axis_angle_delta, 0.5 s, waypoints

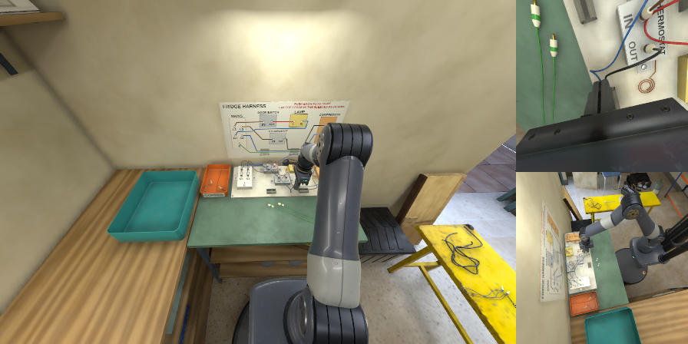R 585 -40 60, 0 10 -99, 100 4 0, 2. Base. Head 0 45. Camera 23 153 728, 71 0 -71, 0 -100 0

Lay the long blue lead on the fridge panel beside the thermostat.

position: 0.6 0.1 -0.1; rotation: 0.00 0.08 -1.00 0.5; gripper: 0.4
base: 0.0 0.0 0.0
head: -0.2 0.0
